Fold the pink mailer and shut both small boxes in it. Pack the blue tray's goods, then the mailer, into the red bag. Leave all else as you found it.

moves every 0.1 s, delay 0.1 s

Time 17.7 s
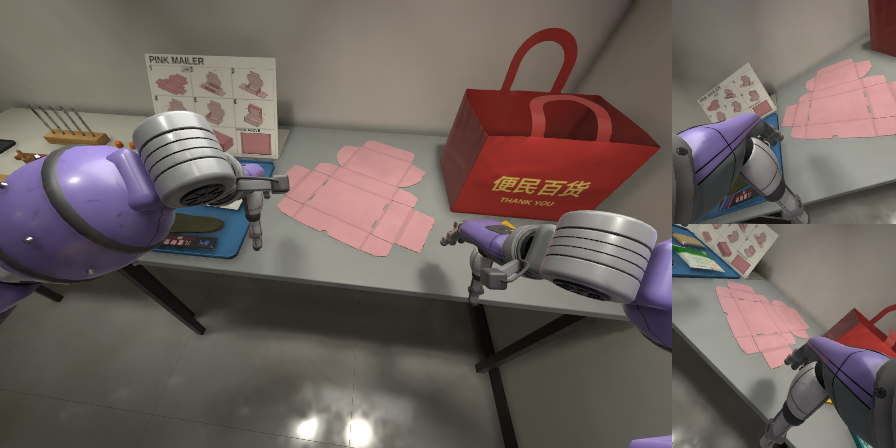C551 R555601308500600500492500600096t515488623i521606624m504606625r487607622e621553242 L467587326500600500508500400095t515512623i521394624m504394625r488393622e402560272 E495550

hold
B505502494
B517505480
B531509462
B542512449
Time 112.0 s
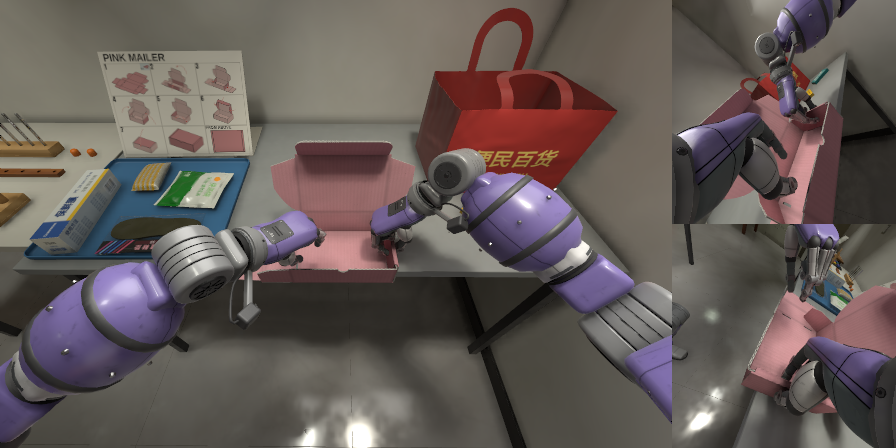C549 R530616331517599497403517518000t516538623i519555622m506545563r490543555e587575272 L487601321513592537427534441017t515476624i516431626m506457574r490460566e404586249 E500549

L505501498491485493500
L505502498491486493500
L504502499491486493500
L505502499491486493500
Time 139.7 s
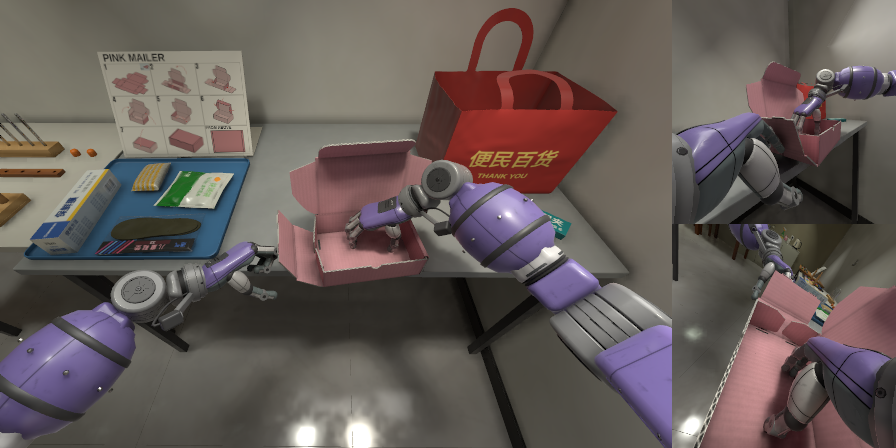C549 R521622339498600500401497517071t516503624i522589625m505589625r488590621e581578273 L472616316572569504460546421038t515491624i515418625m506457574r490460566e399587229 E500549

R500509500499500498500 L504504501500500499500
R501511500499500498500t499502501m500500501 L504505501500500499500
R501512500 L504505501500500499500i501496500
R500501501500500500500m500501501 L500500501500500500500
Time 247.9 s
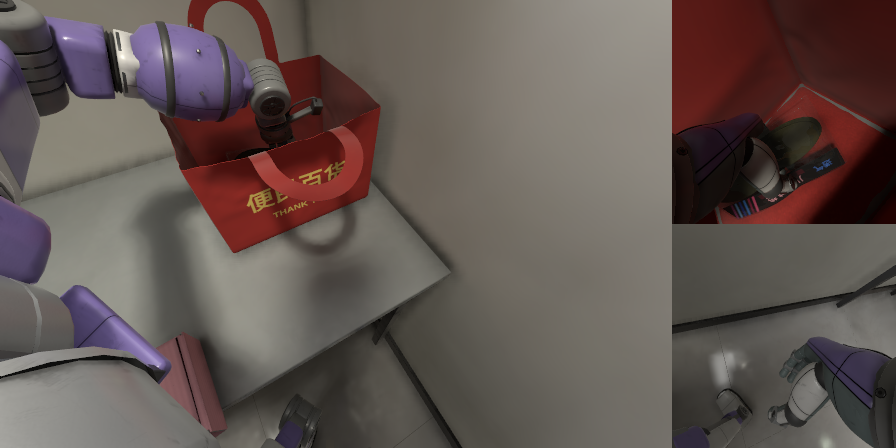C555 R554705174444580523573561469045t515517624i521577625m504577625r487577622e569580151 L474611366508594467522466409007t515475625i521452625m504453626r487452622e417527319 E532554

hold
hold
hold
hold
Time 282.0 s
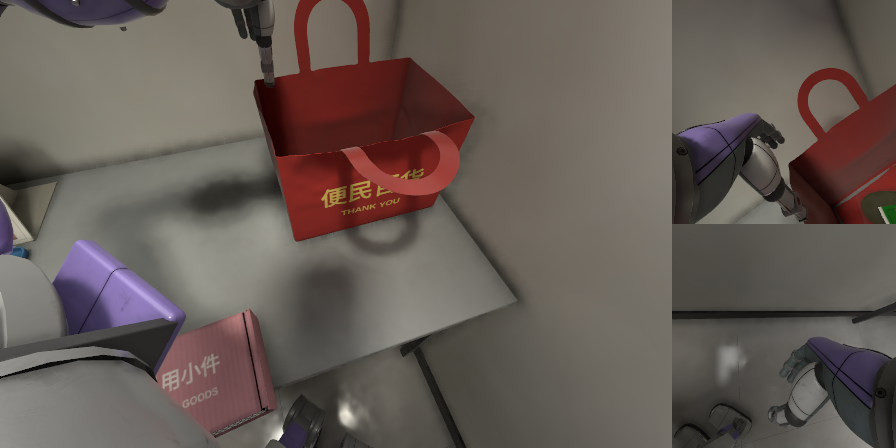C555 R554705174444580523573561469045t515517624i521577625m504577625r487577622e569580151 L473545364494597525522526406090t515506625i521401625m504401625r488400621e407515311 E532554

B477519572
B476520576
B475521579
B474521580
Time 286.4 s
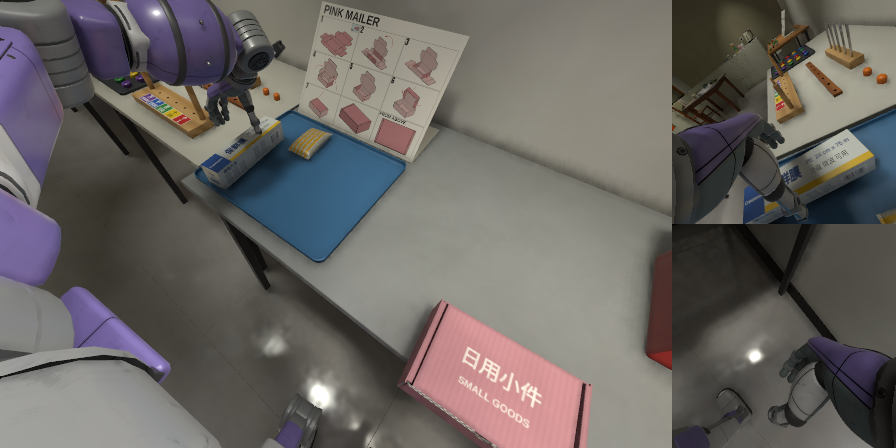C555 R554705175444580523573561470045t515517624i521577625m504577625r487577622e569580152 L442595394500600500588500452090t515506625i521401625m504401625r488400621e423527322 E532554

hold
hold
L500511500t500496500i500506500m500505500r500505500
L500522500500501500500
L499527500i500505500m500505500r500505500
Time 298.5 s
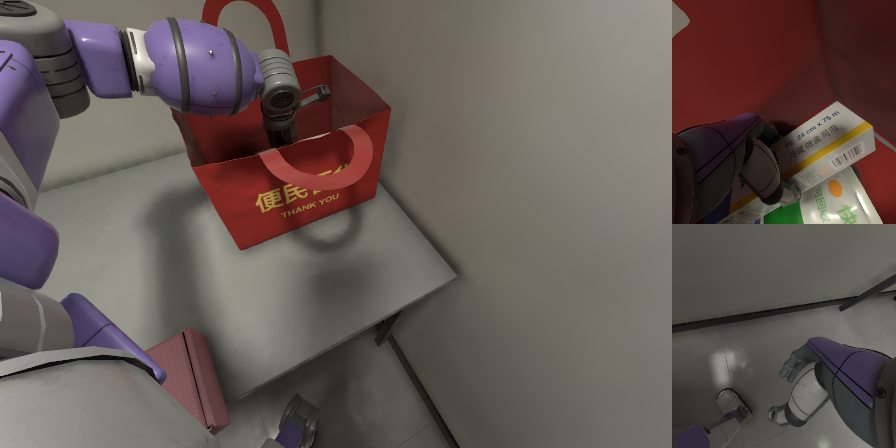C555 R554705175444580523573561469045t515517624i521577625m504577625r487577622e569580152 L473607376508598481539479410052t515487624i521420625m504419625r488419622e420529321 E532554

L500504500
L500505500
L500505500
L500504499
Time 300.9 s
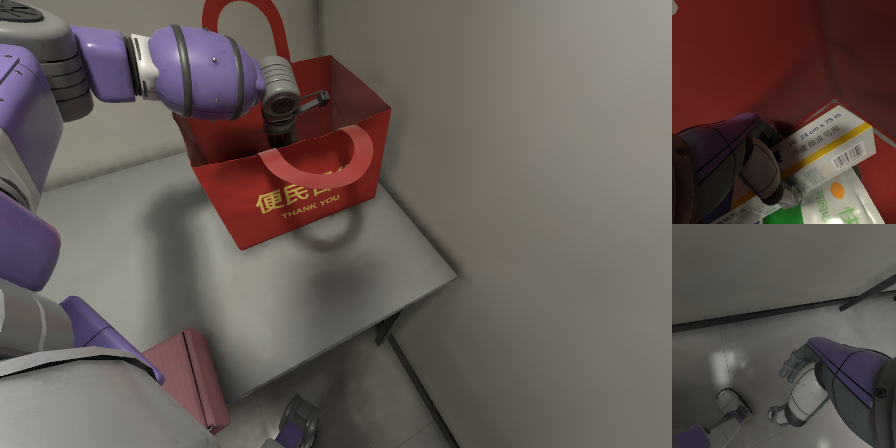C555 R554705175444580523573561470045t515517624i521577625m504577625r487577622e569580152 L473609376508598481539479410058t515490624i521416625m504416625r488416622e421530321 E532554

Lt500508500i500489500m500491500
Li500495500m500495500r500496500
Li500501500
Li500502500m500501500
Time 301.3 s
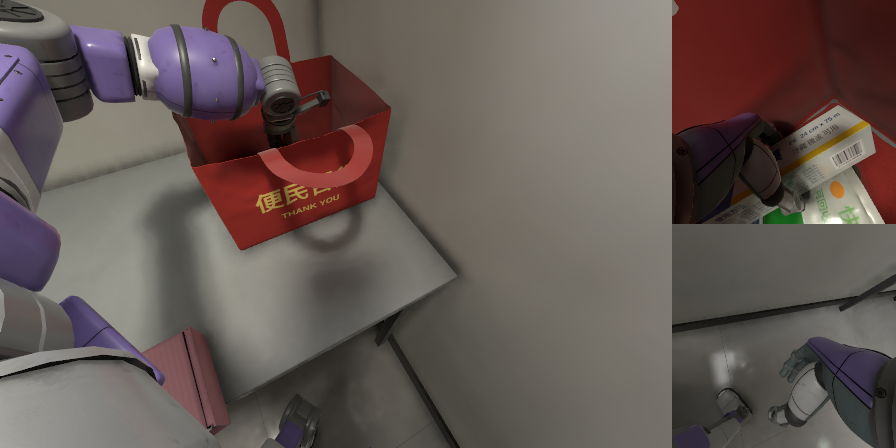C555 R554705175444580523573561470045t515517624i521577625m504577625r487577622e569580152 L473609375508598481539479410077t515499624i521406625m504407625r488407622e421530321 E532554

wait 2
L500499499
L501489497500501500500
L502477495501502501500
L502470493502502501500
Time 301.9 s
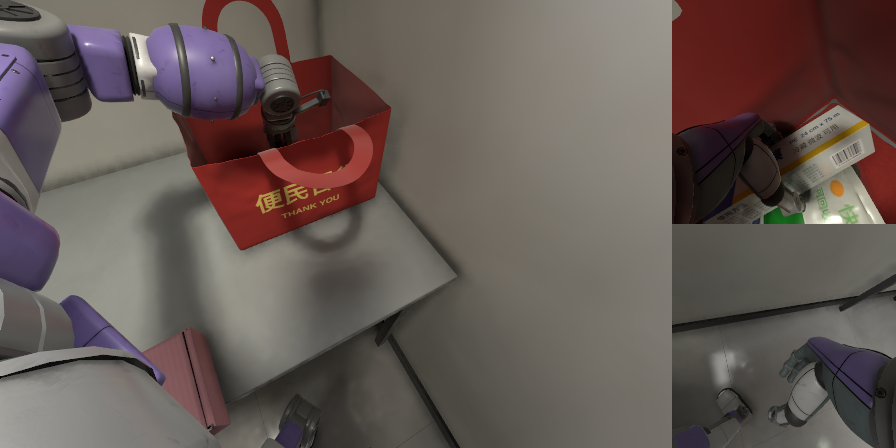C555 R554705175444580523573561469045t515517624i521577625m504577625r487577622e569580152 L473607375508598481538479410076t515499624i521408625m504408625r488407622e420530320 E532554

L502470493502502501500
L502469493502503501500
L502468493502503501500
L503464493505503502500e495488497
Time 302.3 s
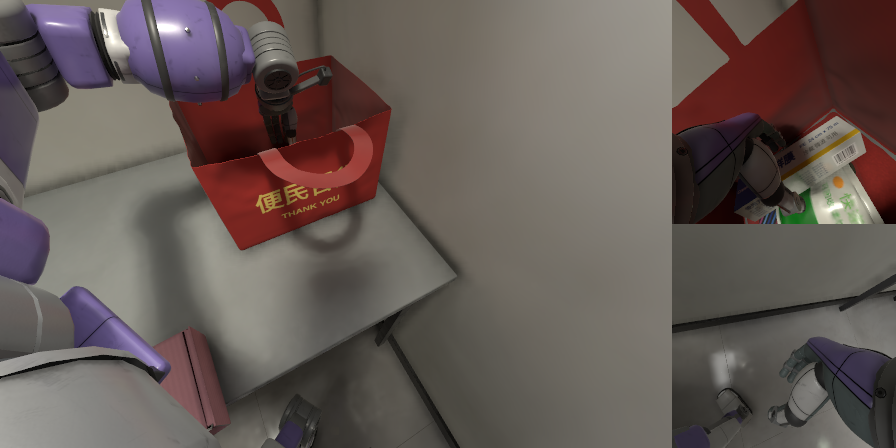C555 R554705175444580523573561470045t515517624i521577625m504577625r487577622e569580152 L474594372506599484535483408076t515499624i521408625m504408625r488407622e416526318 E532554

L503463493507502503500
L504460493509502503500
L504460493509503503500
L503460492508503504500
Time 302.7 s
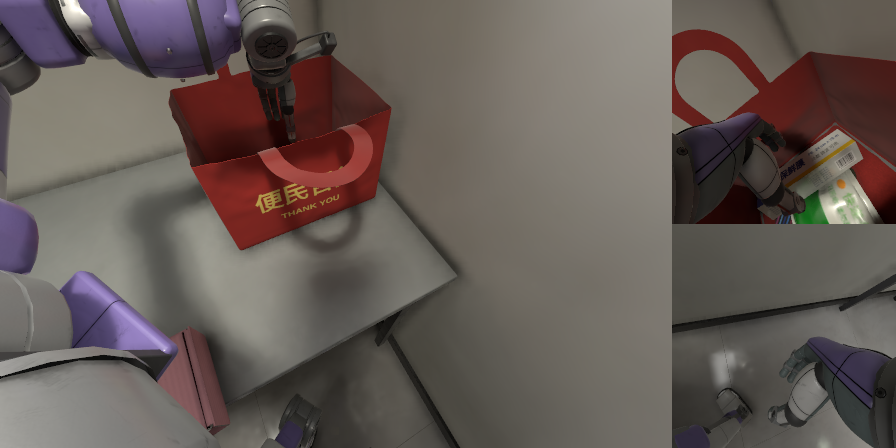C555 R554705175444580523573561470045t515517624i521577625m504577625r487577622e569580151 L475577369502600495532494406076t515499624i521408625m504408625r488407622e413521316 E532554

L503460492508503504500
L504461493509502503500e499488498
L504460493509502503500e499487498
L504460493509503503500e502488499
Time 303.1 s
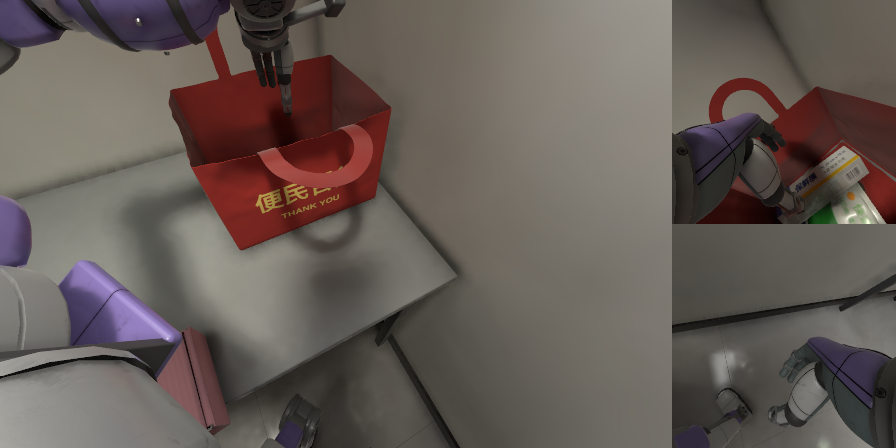C555 R554705175444580523573561470045t515517624i521577625m504577625r487577622e569580152 L477560367498600508528508404076t515499624i521408625m504408625r488407622e412517315 E532554

L503464493508503503500e501491499
L502477496505501501500e500493499
L501492499
hold
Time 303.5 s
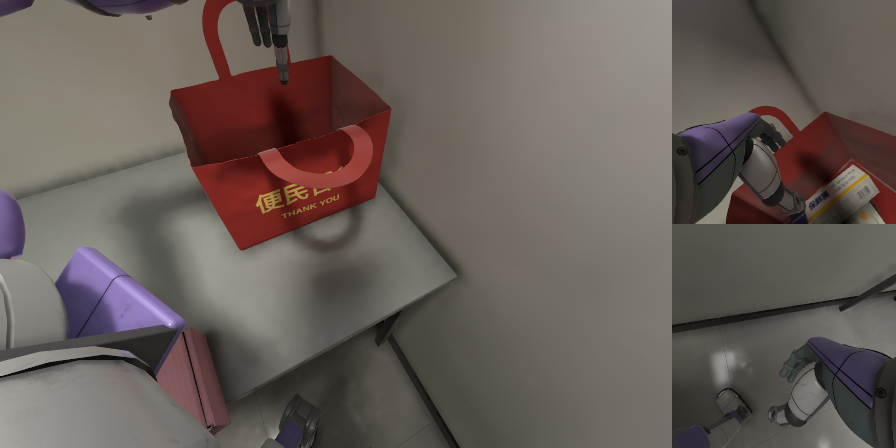C555 R554705175444580523573561470045t515517624i521577625m504577625r487577622e569580152 L478545364495598520525521405076t515499624i521408625m504408625r488407622e413513315 E532554

hold
hold
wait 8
B499501502
B498503508
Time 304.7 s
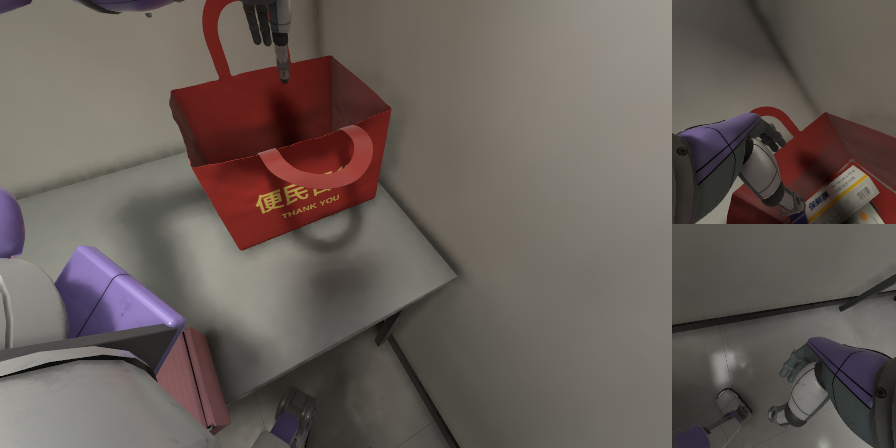C555 R554705175444580523573561470045t515517624i521577625m504577625r487577622e569580152 L478545364495598520525520405076t515499624i521408625m504408625r488407622e413513315 E532554

B495506517
B491509528
B488512537
L499500499 B485516546
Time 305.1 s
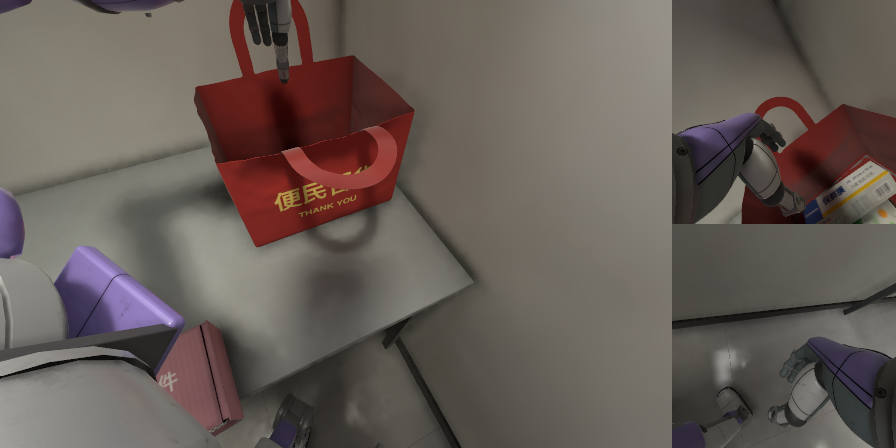C555 R554705175444579523573561470045t515517624i521577625m504577625r487577622e569580151 L478545364495598520525520405076t515499624i521408625m504408625r488407622e415513316 E532554

B483518554
B481520560
B479522567
B477523571
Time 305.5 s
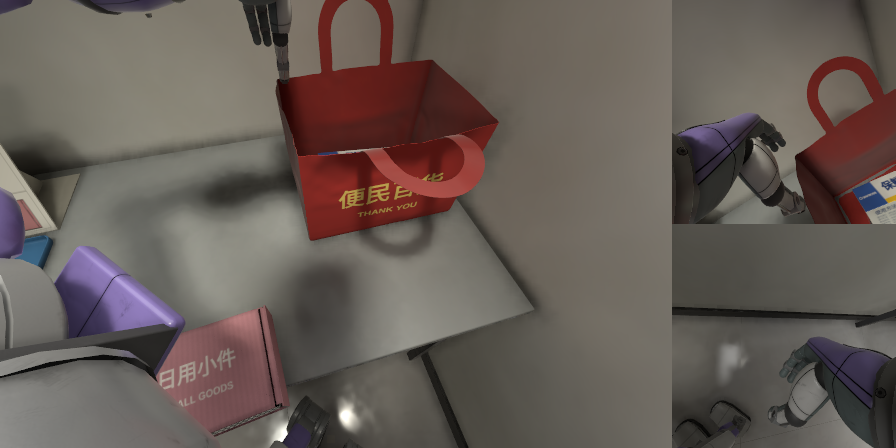C555 R554705175444580523573561470045t515517624i521577625m504577625r487577622e569580150 L478545364495598520525520405076t515499624i521408625m504408625r488407622e417513317 E532554

B475525576
B474526579
B474526580
B474525580
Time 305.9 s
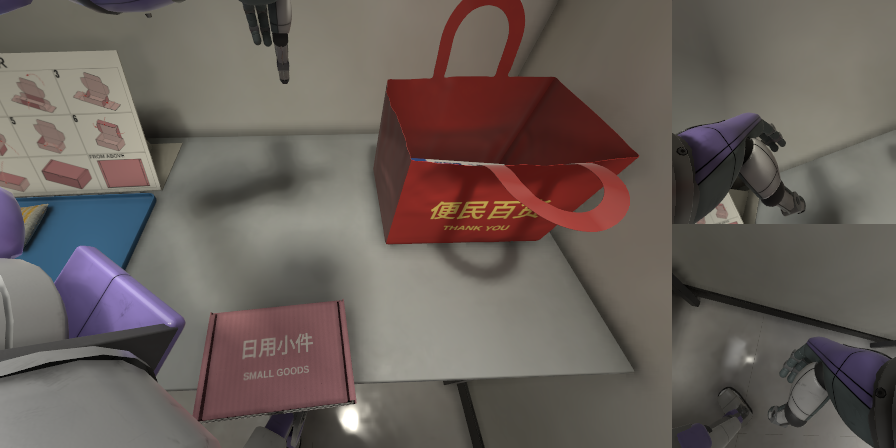C555 R554705174444580523574561469045t515517624i521577625m504577625r487577622e569580149 L478545364495598520525520405076t515499624i521408625m504408625r488407622e418513317 E532554

B474525579
B476524575
B477524572
B478523569
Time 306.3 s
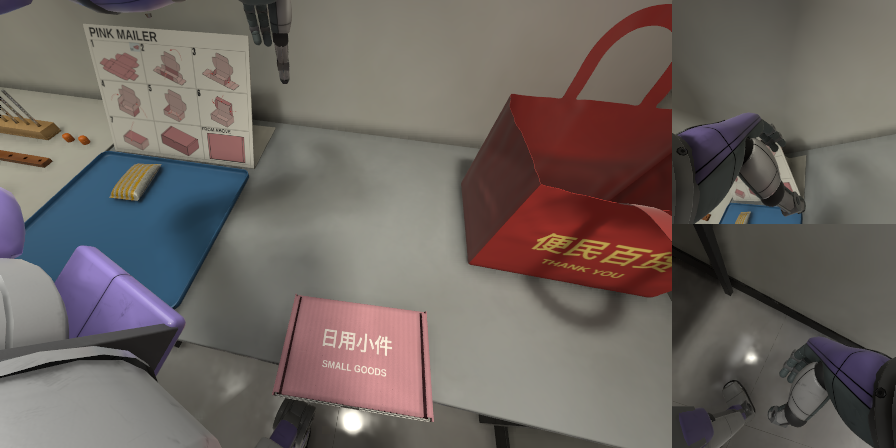C555 R554705175444580523573561469045t515517624i521577625m504577625r487577622e569580150 L478545364495598520525520405076t515499624i521408625m504408625r488407622e418513317 E532554

B480521563
B482519557
B484516548
B487513540
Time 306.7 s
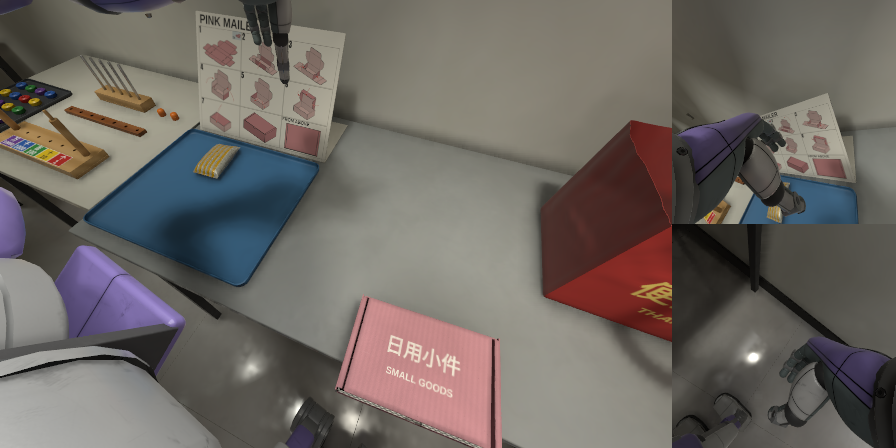C555 R554705175444580523574561469045t515517624i521577625m504577625r487577622e569580150 L478545364495598520525520405076t515499624i521408625m504408625r488407622e416513317 E532554

B491510530
L501500500500500501500 B494507521
B496504513
hold
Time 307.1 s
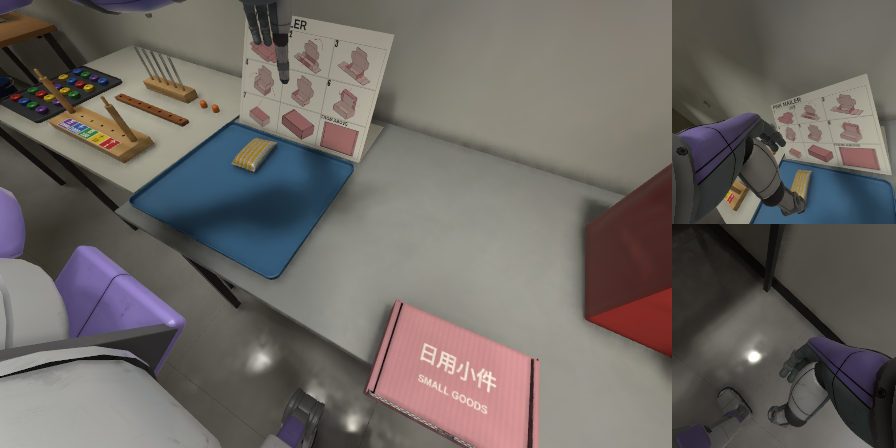C555 R554705175444580523573561469045t515517624i521577625m504577625r487577622e569580151 L478545364495598520525520405076t515499624i521408625m504408625r488407622e414513315 E532554

hold
hold
hold
hold
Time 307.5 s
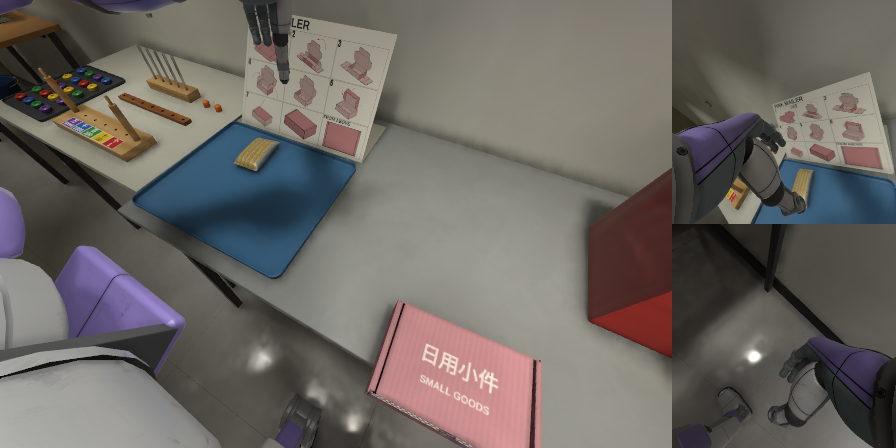C555 R554705175444580523573561470045t515517624i521577625m504577625r487577622e569580152 L478545364495598520525521405076t515499624i521408625m504408625r488407622e413513315 E532554

L500500500
hold
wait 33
L498503502500499500500m500499500r500499500
L491516510499493499500t500506500i500494500m500494500r500494500
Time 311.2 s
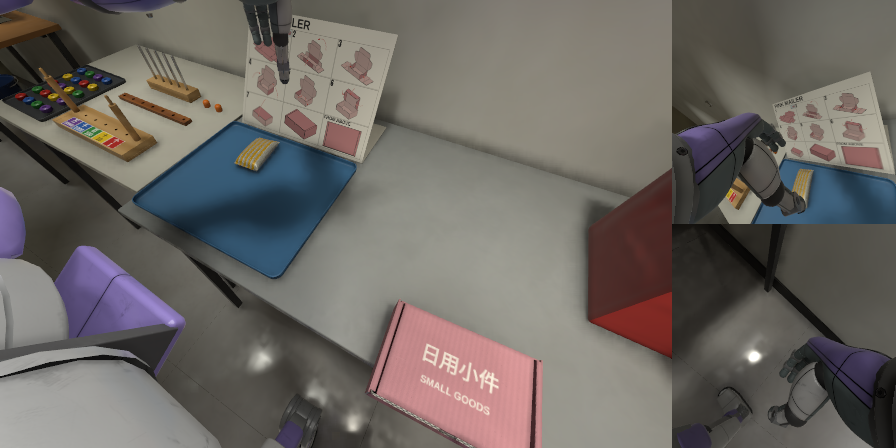C555 R554705175444580523573561470045t515517624i521577625m504577625r487577622e569580152 L478545364495598520525521405076t515499624i521408625m504408625r488407622e413513315 E532554

L484530518498486498500
L481537522497482497500t500504500
L480538523497482497500
L480537523497483497500
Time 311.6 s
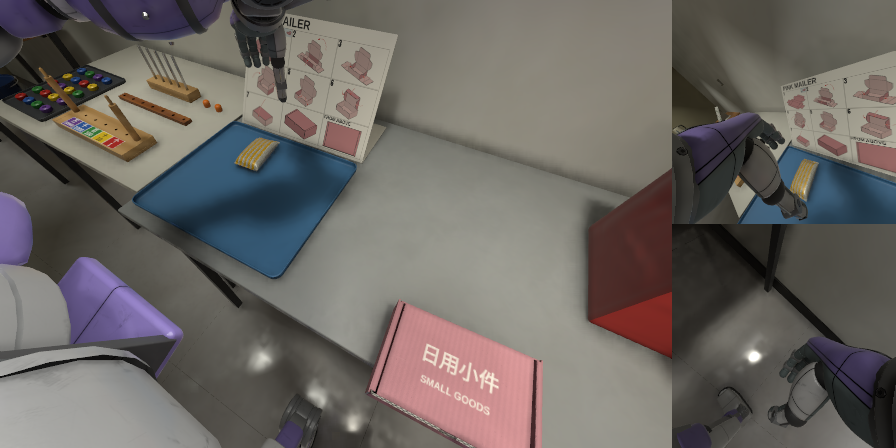C555 R554705175444580523573561469045t515517624i521577625m504577625r487577622e569580152 L471558372494599515545516412087t515505624i521402625m504402625r488402622e414517316 E532554

L480537523497482497500e508507505
L480537522498482497500e510506507
L480537522498482498500
L480537522498483498500
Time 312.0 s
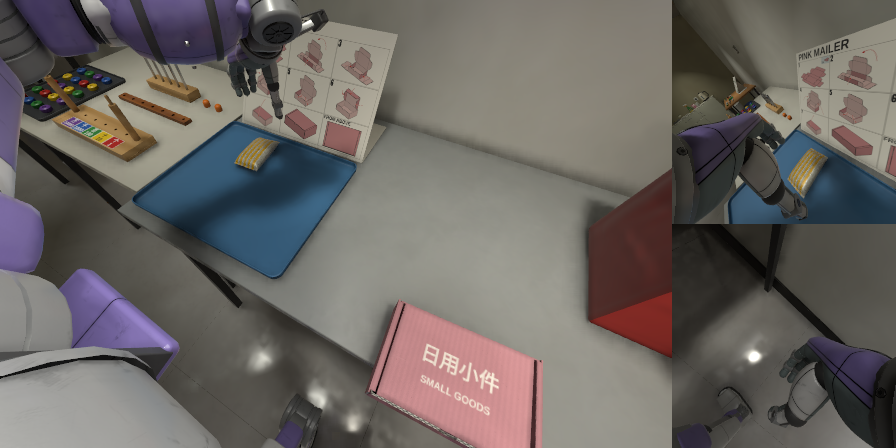C555 R554705175444580523573561470045t515517624i521577625m504577625r487577622e569580152 L462575382495600509568510427088t515505624i521402625m504402625r488402622e417520319 E532554

L480537522498483497500
L480537522497483497500
L480537523497483497500
L480537523498482498500
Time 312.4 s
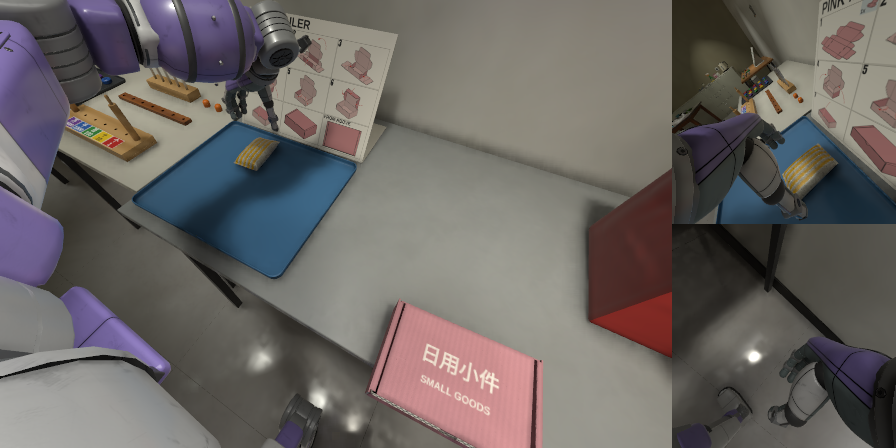C555 R554705175444580523573561470045t515517624i521577625m504577625r487577622e569580152 L454591392498600503585503447088t515505624i521402625m504402625r488402622e424526322 E532554

L481534520498484498500e530517510
L489521512499490499500
L497506504
L500500500501500500500
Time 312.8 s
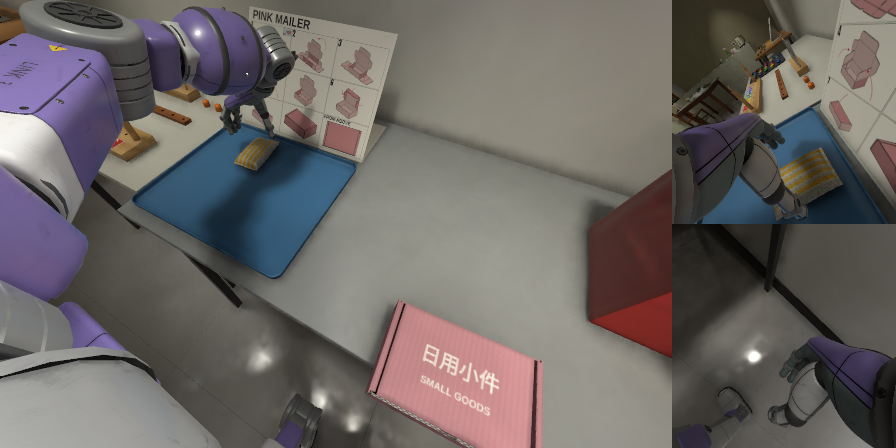C555 R554705174444580523573561469045t515517624i521577625m504577625r487577622e569580151 L447603399500600499594500465087t515505624i521402625m504402625r488402622e436533326 E532554

hold
hold
hold
hold
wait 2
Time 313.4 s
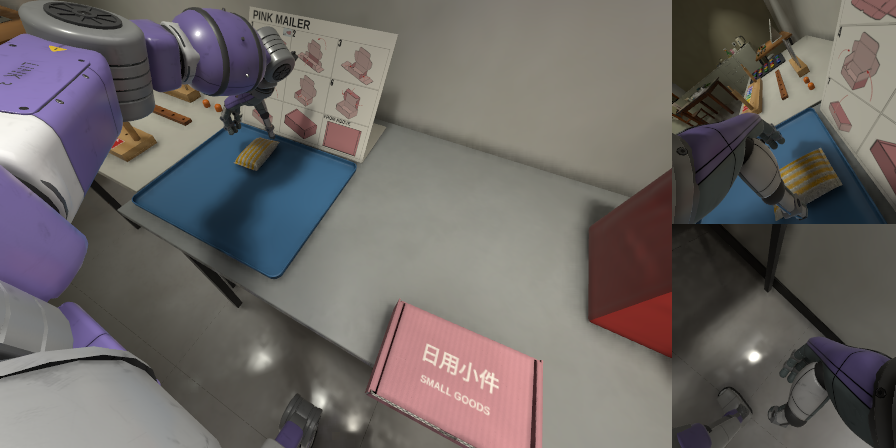C555 R554705175444580523573561470045t515517624i521577625m504577625r487577622e569580152 L447603399500600500593500464087t515505624i521402625m504402625r488402622e436533326 E532554

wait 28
L499511500
L499522499
L499526498
L499525498
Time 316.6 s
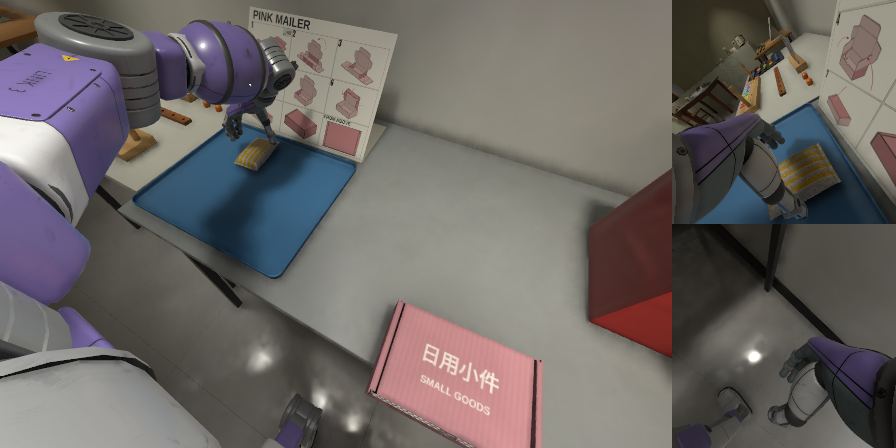C555 R554705174444580523573561469045t515517624i521577625m504577625r487577622e569580151 L447609398500600500593500464087t515505624i521402625m504402625r488402622e436535326 E532554

L499520499
L499513500
L500510500
L500510500
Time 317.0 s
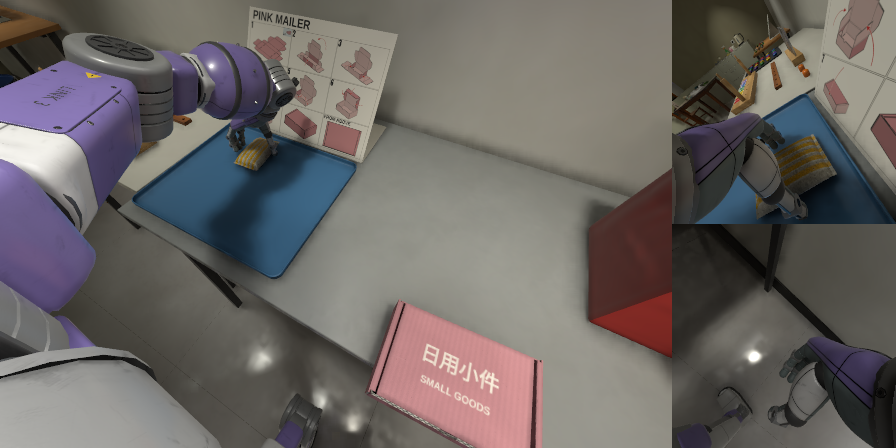C555 R554705175444580523573561470045t515517624i521577625m504577625r487577622e569580152 L447617398500600500593500464087t515505624i521402625m504402625r488402622e439540326 E532554

L500506500
hold
L500500500
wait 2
Lt500495500i500504500m500504500r500503500
Lt500490500i500510500m500510500r500509500
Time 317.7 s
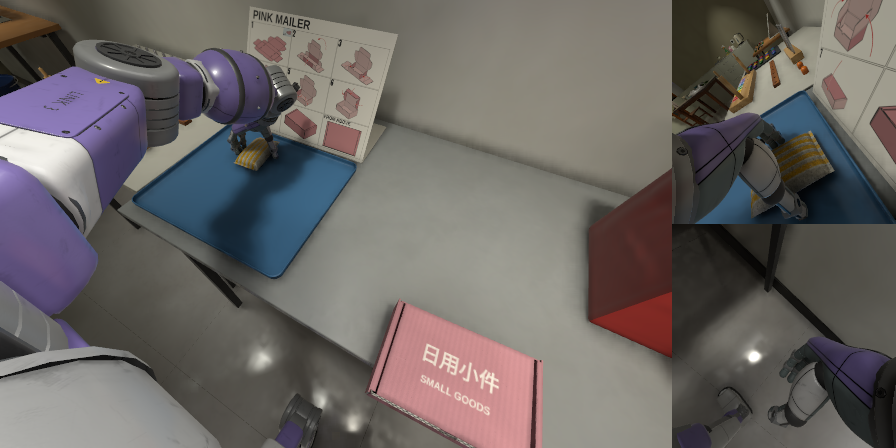C555 R554705175444580523573561470045t515517624i521577625m504577625r487577622e569580152 L447619398500600500593500464087t515505624i521402625m504402625r488402622e440542326 E532554

Lt500488500i500512500m500512500r500511500
Lt500489500i500511500m500512500r500511500
Lt500488500i500512500m500512500r500511500
Lt500489500i500512500m500512500r500512500
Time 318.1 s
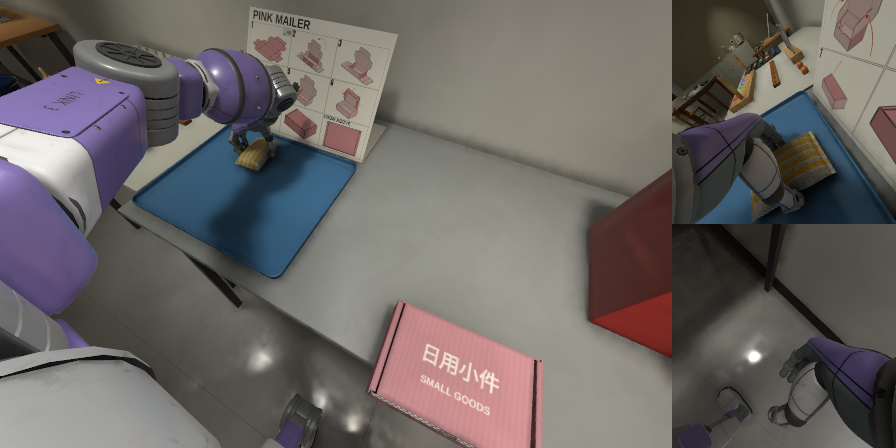C555 R554705175444580523573561470045t515517624i521577625m504577625r487577622e569580152 L447619398500600500593500464065t515494624i521414625m504414625r488413622e440542326 E532554

Lt499500500i500512500m500513500r500512500
Lt499503500i500512500m500513500r500512499
Li500513500m500513500r500513499
Lt500487500i500505499m500502499r500507500
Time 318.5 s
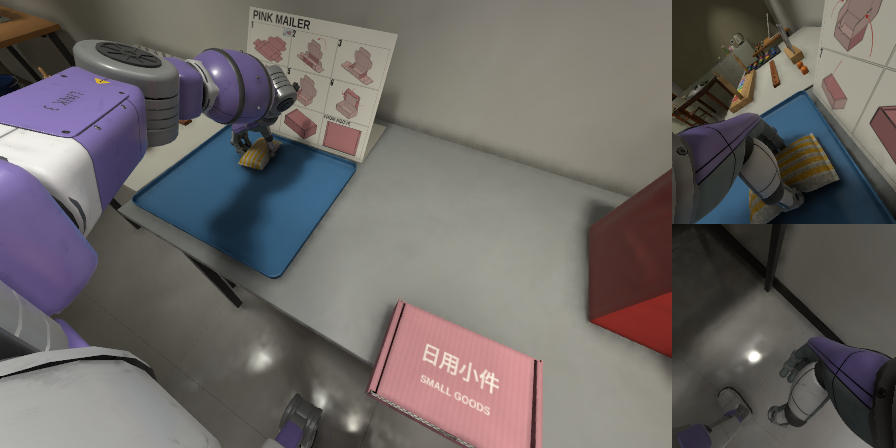C555 R554705175444580523573561470045t515517624i521577625m504577625r487577622e569580152 L447619398500600500593500464052t515495624i521427626m504428626r488426622e440542326 E532554

Lt500498500i500503499m500503499r500501500
Lt500495500i500505499m500504499r500505500
Lt500482499i500514497m500510498r500510499
Lt499497500i500501500m500502499r500505499
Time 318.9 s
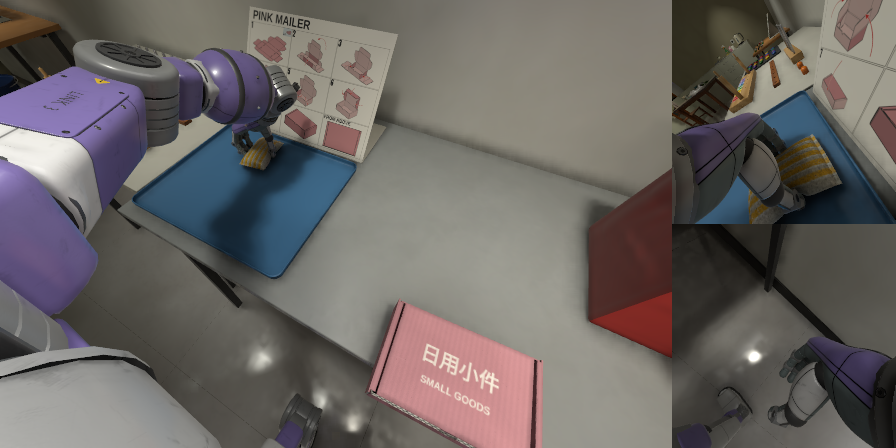C555 R554705175444580523573561470045t515517624i521577625m504577625r487577622e569580152 L447619398500600500593500464050t516497624i521432626m504433626r487431622e440542326 E532554

Lt499496500i500501500m500501500r500503499
Lt500482498i500508498m501506498r500507499
Lt499496500i500502500m500501500r500503500
Lt499489500i500505499m500503499r501504500
